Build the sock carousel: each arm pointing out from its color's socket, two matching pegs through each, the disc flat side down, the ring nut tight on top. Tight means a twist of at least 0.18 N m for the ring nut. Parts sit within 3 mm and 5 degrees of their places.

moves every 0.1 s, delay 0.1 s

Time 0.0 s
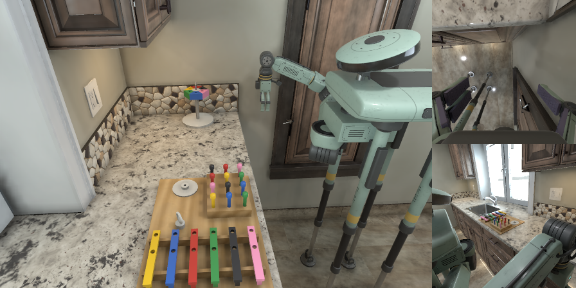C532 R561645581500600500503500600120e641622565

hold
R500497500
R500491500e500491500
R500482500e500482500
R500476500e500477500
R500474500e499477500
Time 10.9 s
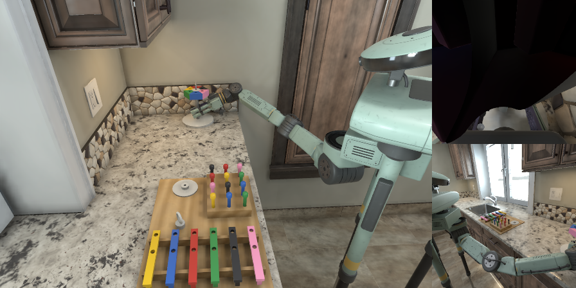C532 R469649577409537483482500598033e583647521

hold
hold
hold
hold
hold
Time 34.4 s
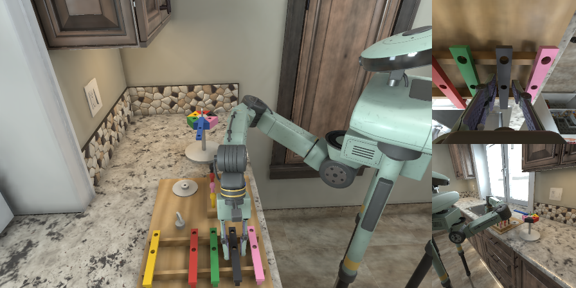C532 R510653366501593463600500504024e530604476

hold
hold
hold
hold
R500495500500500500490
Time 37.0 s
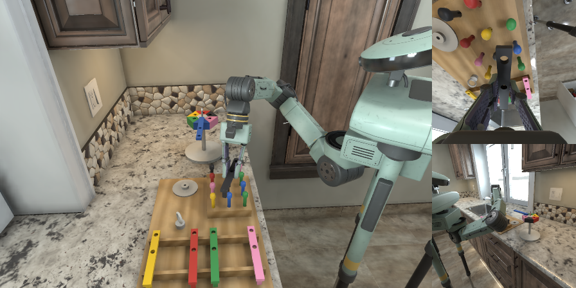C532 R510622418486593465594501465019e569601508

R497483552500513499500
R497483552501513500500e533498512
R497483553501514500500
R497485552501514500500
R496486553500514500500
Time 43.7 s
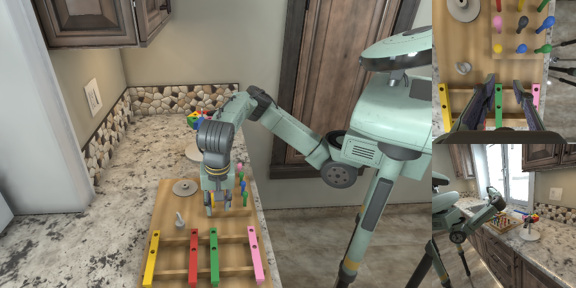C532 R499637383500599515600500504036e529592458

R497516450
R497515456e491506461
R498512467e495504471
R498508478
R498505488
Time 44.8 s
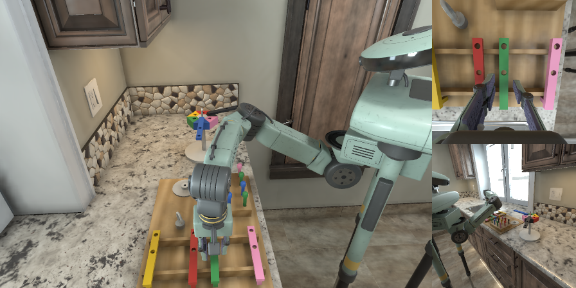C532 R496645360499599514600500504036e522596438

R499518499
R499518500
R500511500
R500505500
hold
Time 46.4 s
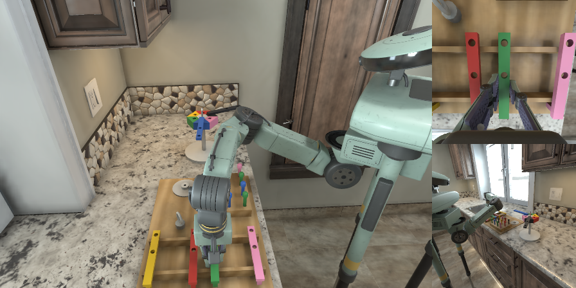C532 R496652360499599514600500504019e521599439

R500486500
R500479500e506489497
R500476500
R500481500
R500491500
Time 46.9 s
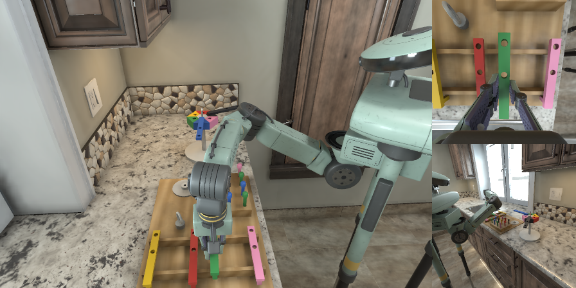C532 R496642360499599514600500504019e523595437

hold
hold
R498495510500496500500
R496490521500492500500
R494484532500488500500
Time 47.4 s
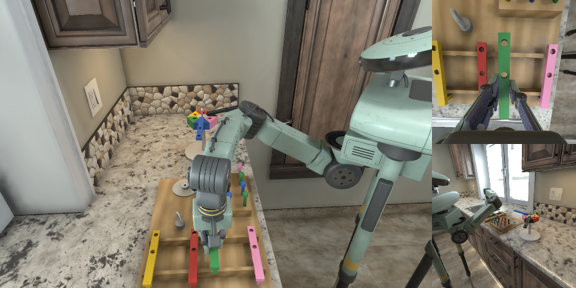C532 R496640364498599514600500510019e524594441

R492480540500485500500
R491479544500482500500e509494537
R491480544501481499500e510495535
R491479543501481500500
R491481541501481500500
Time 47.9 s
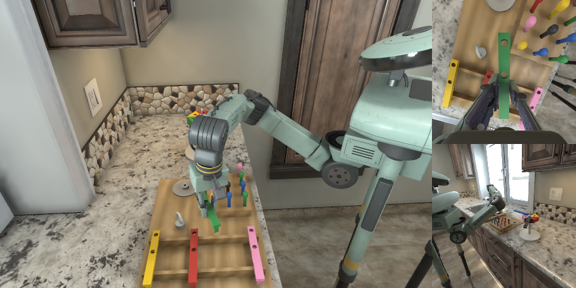C532 R492629387494599512591501541019e529592460

R490481541501481500500
R490483539501481500500
R490484538501481500500
R490484539501481500500
R490485538500481500500
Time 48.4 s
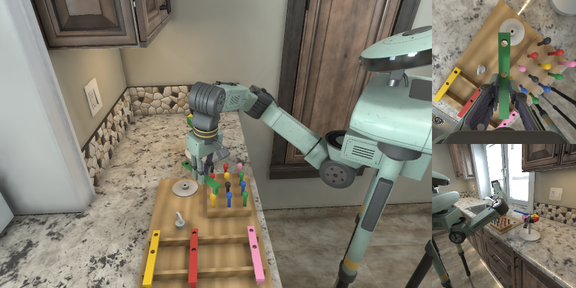C532 R488619409490599510570500571019e535595475

R490485538500481500500e512503522
R490485538501481500500e514500520
R490486537501481500500e514498518
R489486538501480500500e515498518
R488487538500480500500e514498516
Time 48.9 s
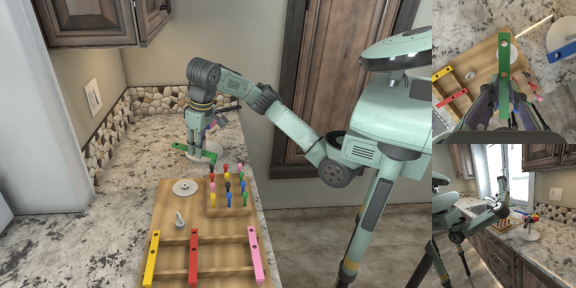C532 R483611431487599505540500592019e543595486

R488488538500481500500e514498514
R487488539501481501500e513497512
R488488538501481501500e511497509
R487488539501480500500e510496507
R486490541501480500500e509496505
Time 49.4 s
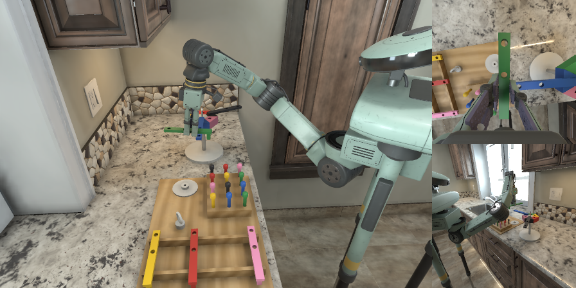C532 R477605452486599500505500600019e549594492

R485491541500481500500e507496503
R484493543500481500500e504496501
R482495545501481501500e501496498
R481499545501481501500e498497495
R480503544501482500500e494500492
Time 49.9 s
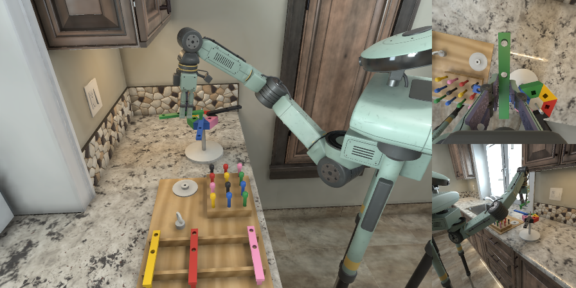C532 R469601476487599495469501595019e550592491

R483510535501485500500e492504495
R488516523501489501500e495508502
R493515512501493501500e499508505
R498511504501496500500
R500506500
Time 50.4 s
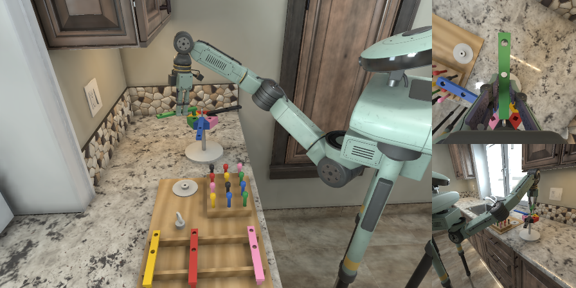C532 R464608488488599493452500588019e548595492

R500503499500500500500
hold
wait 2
R499501499
R499503499
R500505499
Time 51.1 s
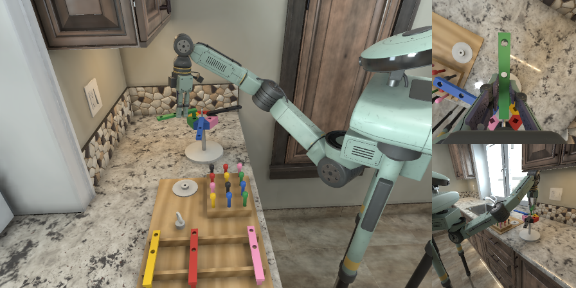C532 R464609488488599493452500588019e548596492

R500506500
R500510501
R500513501
R500513500
R500510499
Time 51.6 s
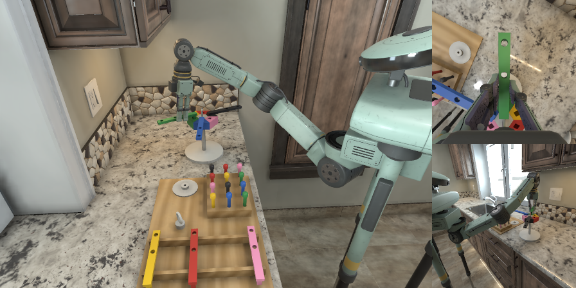C532 R464614488488599494452500588019e549600496

R500505500
hold
R500500500
hold
R500500500500500500517
hold
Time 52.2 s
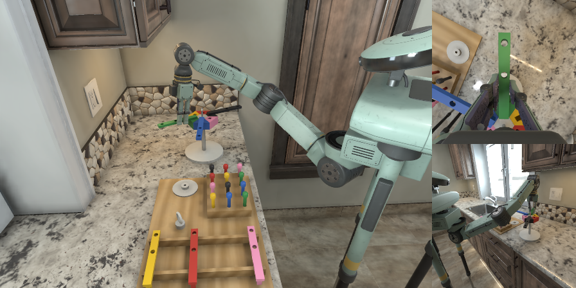C532 R464616488488599493452500588019e550601496

hold
hold
hold
hold
R500498499
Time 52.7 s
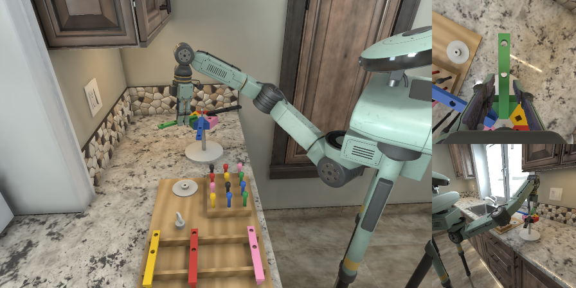C532 R464616488488599493452500588036e550601496

R500490498
R500482495500498500500
R500483480501494499500e493487485
R500488463501491498500e491489483
R500496453502489498500e489495484
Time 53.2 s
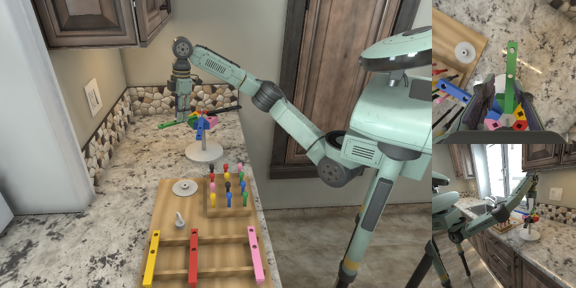C532 R464609479490599493446500584036e547596490

R500503448502488498500e487499485
R500507446502487497500e486501484
R501509447502486497500e485502483
R500511448503485498500e484503481
R500512448503485498500e483503478
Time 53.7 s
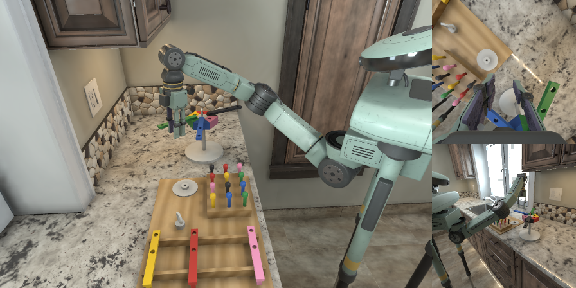C532 R463613451496600496426499567036e538596481

R500512449502485498500e483502476
R499513448502484498500e483503473
R499513448503484498500e483504470
R499514448504485498500e483504467
R499514448503485499500e484504466
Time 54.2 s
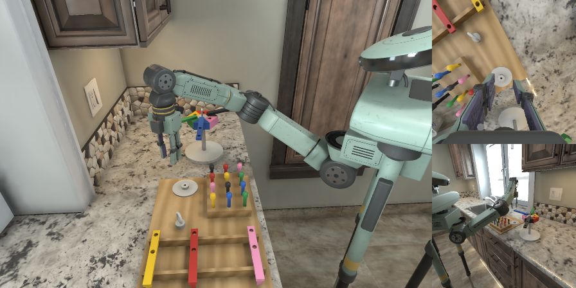C532 R461620422501600502410500543036e528598466

R499514450503485499500e486505465
R499514450503485499500e487505462
R498514449503485499500e489505459
R498515450503486500500e490505457
R498516448503486500500e493507454
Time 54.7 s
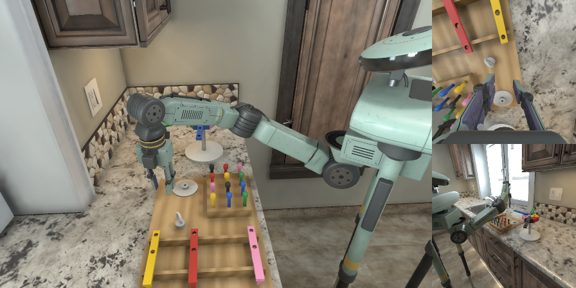C532 R459628394502600509401500516036e521601444

R497517450503488500500e496507454
R497518451503488501500
R497520452502490501500
R497521457501494501500
R498521467501497500500
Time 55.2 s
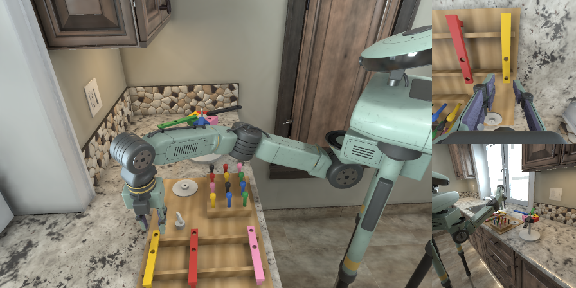C532 R456638369500599514400500497036e519606419

R499519479
R499515490
R499509497
R499505500
hold
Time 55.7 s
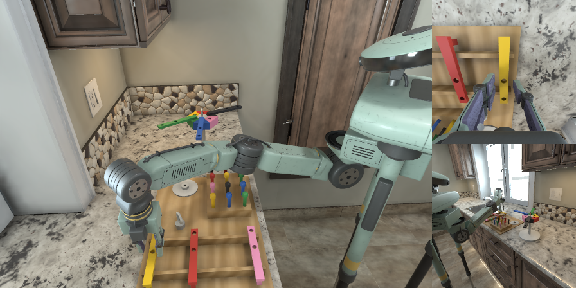C532 R456645363500599514400501496036e519610414

R500501500
hold
hold
hold
R500509500
R500517500
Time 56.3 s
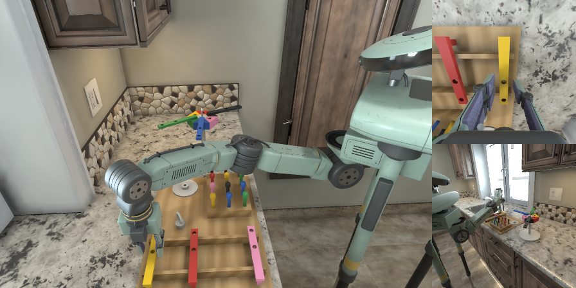C532 R456646363500599514400500496036e518611415

R500516501
R500511500e499502506
R500506500
hold
R500500500
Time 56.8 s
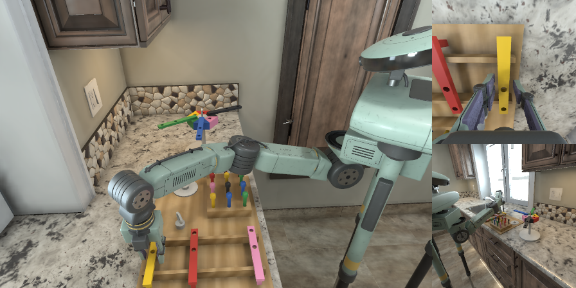C532 R456652363500599514400500496036e517613417

hold
R500500500500500500476
hold
R500500500
hold
hold
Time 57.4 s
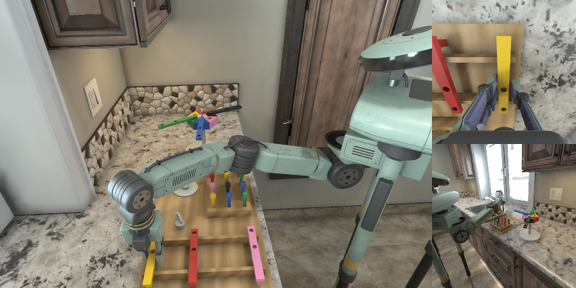C532 R456652363500599514400500496020e517613417

hold
hold
hold
R500498500500500500490
R500491500
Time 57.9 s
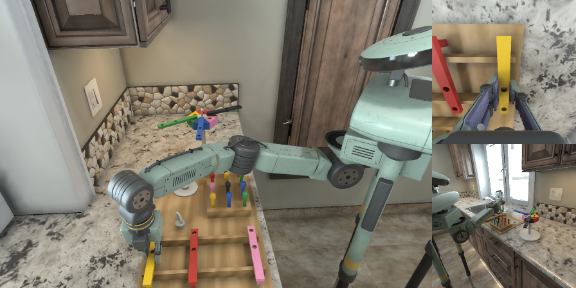C532 R456652363500599514400500496019e517612417

R500482500
R500477500
R500477500
R500486500
R500496500
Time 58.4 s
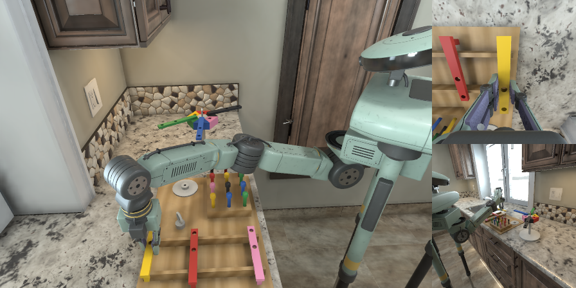C532 R456642363500599514400500496019e520608412

hold
hold
R501496510
R501491521
R501486532500498501500
R502483539500495501500e498488544
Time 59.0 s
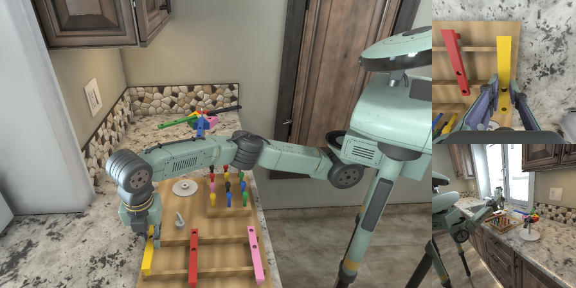C532 R456639369499599514400500496019e518606423

R502481545501494501500e502486547
R502480548502493502500e504487546
R501480550502491502500e507488547
R501481549502491502500e509489543
R500481550503491503500e511490541
